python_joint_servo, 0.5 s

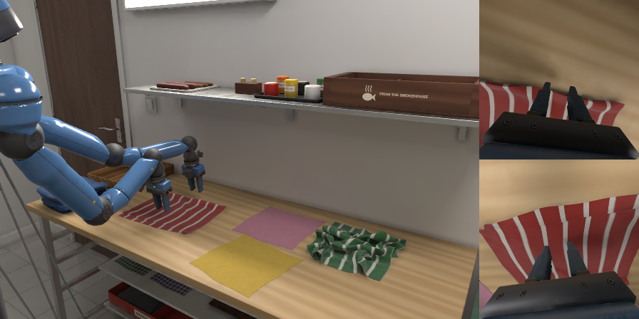R joints -35 30 84 -1 -106 3, 535 92 60, 12 6 -99, -51 86 -1, 32. L joints -2 50 47 -6 -88 -147, 735 211 60, 15 9 -98, 51 -86 0, 35. Torso joints 640. Base. Camera 103 -1345 724, 46 83 -30, 87 -49 -2
right.servo_j([-0.602, 0.518, 1.470, -0.018, -1.847, 0.055])
right.gripper.move(0.032)
left.servo_j([-0.042, 0.874, 0.818, -0.101, -1.543, -2.574])
left.gripper.move(0.035)
torso.move(0.640)
base.move(0.000, 0.000, 0.000)

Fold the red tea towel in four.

right.servo_j([-0.631, 0.434, 1.533, -0.018, -1.834, 0.085])
left.servo_j([-0.030, 0.804, 0.884, -0.053, -1.599, -2.586])
